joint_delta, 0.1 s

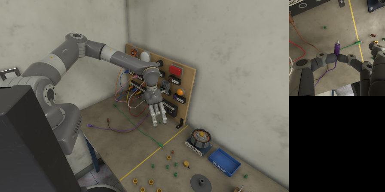R joints 1 83 -74 109 -70 -79 -101, 351 -439 160, -4 -9 -100, -97 -25 6, 0, tips 0 -13 158, 30 95 176, 0 10 160, -30 95 176. Torso joints 930. Base. Camera -367 -329 798, 82 -6 -58, -7 -100 0

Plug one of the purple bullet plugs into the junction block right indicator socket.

R492510516527593523382500t500507496i500500500m500489494r500500499 B500500500
